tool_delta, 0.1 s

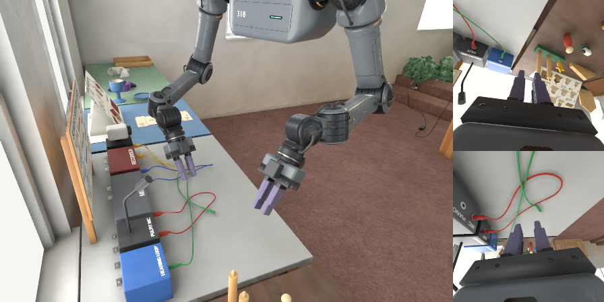R -121 573 847, 33 84 -43, 79 1 62, 26. L 96 462 552, -44 82 -36, 64 0 -77, 19. Base. Camera 699, 1 49 87, 100 -2 0

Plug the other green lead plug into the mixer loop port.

R485515541484501477500 L500500500500500500500 B500500500
